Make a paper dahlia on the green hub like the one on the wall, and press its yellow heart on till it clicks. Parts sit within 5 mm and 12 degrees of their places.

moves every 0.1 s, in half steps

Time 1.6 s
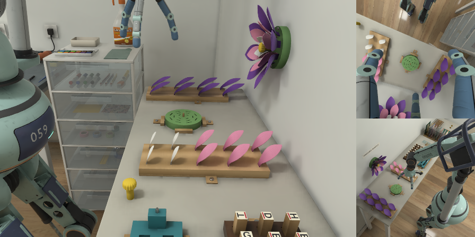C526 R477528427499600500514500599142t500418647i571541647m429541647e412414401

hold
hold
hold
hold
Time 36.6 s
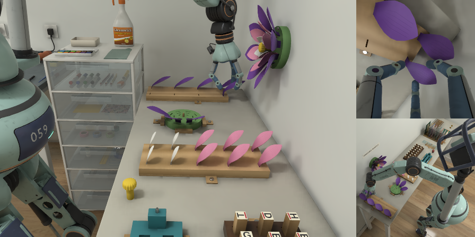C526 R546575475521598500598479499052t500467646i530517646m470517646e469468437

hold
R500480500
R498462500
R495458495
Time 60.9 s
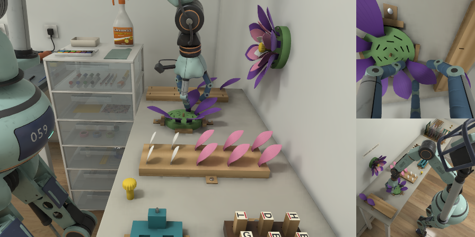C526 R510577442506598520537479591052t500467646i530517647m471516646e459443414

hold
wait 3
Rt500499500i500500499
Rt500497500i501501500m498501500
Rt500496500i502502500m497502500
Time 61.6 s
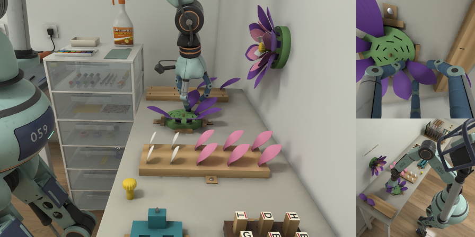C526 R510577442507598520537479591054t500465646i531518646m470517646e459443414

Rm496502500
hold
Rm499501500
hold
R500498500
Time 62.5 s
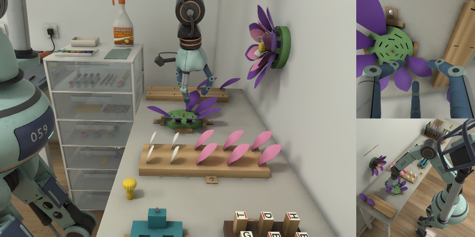C526 R510571443507598520538479590059t500462646i532519647m467519646e456440414

R509474537500524500500
R516484560500540500500
R523492582500556500500
R529496599500570500500
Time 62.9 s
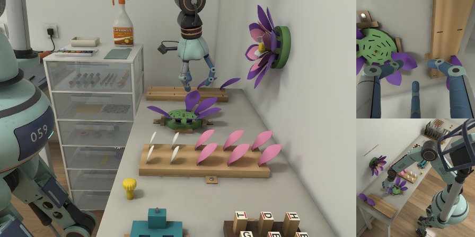C526 R514566455512598517562479576059t500462646i532519647m467519646e454439420

R531498609500576500500
R531500613500578500500
R530502603502574498500
R527504595502570498500
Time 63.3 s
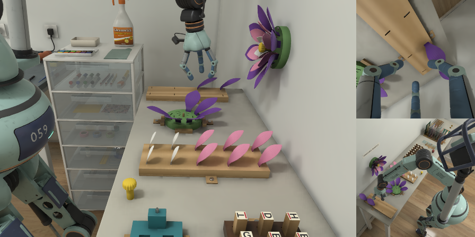C526 R521566479519598506593480530059t500462646i532519647m467519646e456448435

R522506572502554500500
R515510554502540500500
R510518531500524500500
R504526512
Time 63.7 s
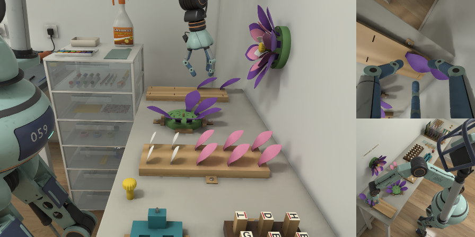C526 R524569491520598500598480500059t500462646i532519647m468519646e458457444

R500520502
hold
hold
hold
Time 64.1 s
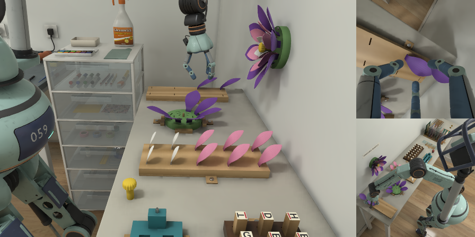C526 R524571491520598500598480500059t500462646i532519647m468519646e458458445

hold
R498512500
R496522501502500498500
R496524501
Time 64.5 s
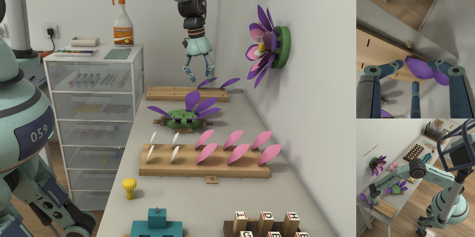C526 R524574491521598501598479500059t500462646i532519647m468519646e458459445

R498522500500500500500
R500518500
R500510500t500505500i496497500m504498500
R500504500
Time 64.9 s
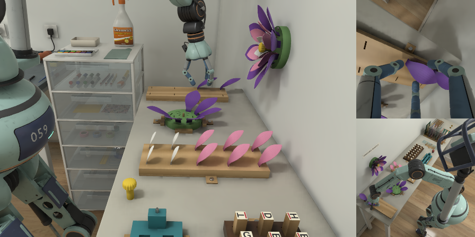C526 R524578491521598500598479500055t500465646i531518647m469518646e459461446

R500504498t500505500i496497500m504498500
Rt500501500i498499500m501499500
R500500500t500499500
R502500502
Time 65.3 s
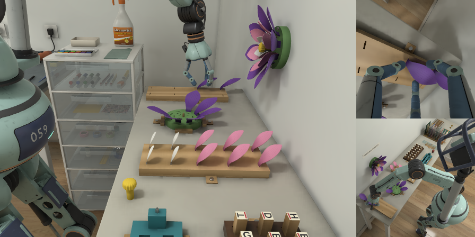C526 R524578491521598500598479500052t500467646i530517647m470517647e459461446

hold
R502500500
hold
R502498500
R500496500
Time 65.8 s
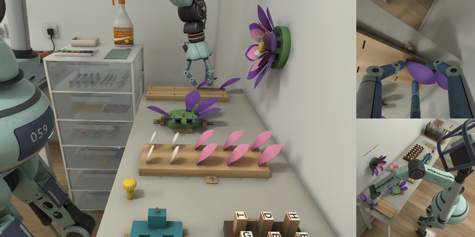C526 R524578491521598500598479500052t500466646i530516647m469517647e460462446

R500494500
R500492500
R500490500
R500490500
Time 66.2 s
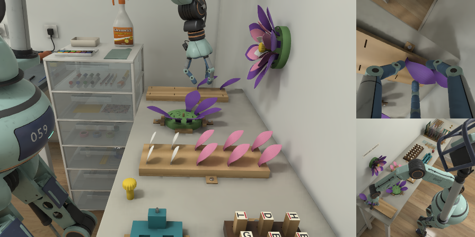C526 R524576491521598500598479500052t500466646i529516647m469517647e459461446

R500492500
hold
hold
Rt500501500i498499500m502499500
hold
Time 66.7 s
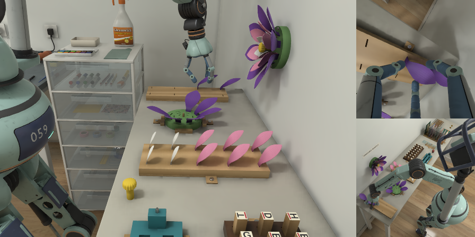C526 R524575491521598500598479500052t500466646i529516647m470517647e459460445

hold
R500484500t500501500i498500499
R500464500
R498450498500496500500
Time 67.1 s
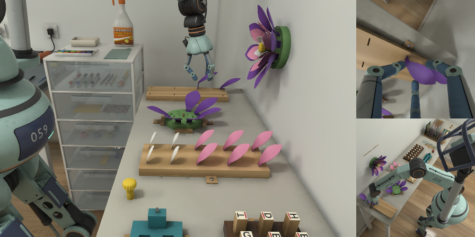C526 R524570491521598501598479500050t500468646i528516646m470516647e457456444

R495446493500492500500
R489456479500478500500
R483468464500460500500
R475480449500442500500
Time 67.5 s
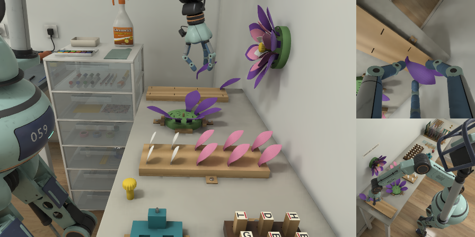C526 R522562487521598504596478517050t500468646i528516646m470516647e454449439

R467488436498428500500
R465494432498422500500
R464498430498420500500
R466500430500420500500
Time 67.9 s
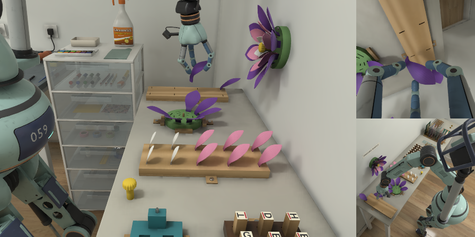C526 R514560472516598515571478567050t500468646i528516646m470516647e451439428

R467502432500420502500
R467502432498418500500
R467500434498420500500
R465502434498420500500
